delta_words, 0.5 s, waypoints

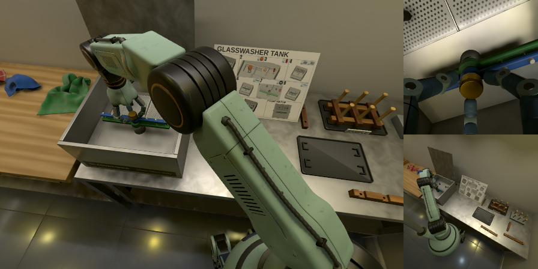R -255 556 438, 0 100 0, 51 0 -86, 38, tips 0 -26 147, 23 14 147, -24 13 146. Base. Head -8 58. Camera 736, 0 85 53, 100 0 0

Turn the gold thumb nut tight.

R cw 18 close 26t500517494i479487490m520489491 B500500500
